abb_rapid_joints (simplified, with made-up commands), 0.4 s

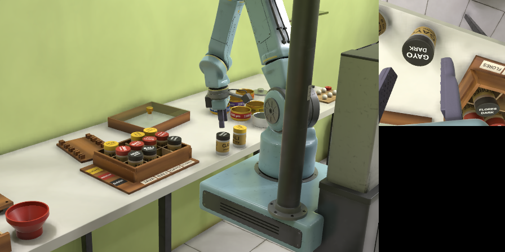R joints 23 28 8 137 -31 26 -30, 368 -113 878, -12 -7 -99, -50 86 0, 55. Torso joints 517. Base. Camera -591 1124 1453, 62 -70 -35, -74 -67 1
MoveAbsJ [23.1,27.8,7.7,137.0,-31.2,26.3,-29.8], v10, fine, tool0;
g_MoveTo 54.5;
Set_torso [517.4];
Set_base [0.0,0.0,0.0];

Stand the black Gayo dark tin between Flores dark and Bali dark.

MoveAbsJ [22.5,29.7,6.0,137.3,-32.0,23.7,-28.1], v40, fine, tool0;
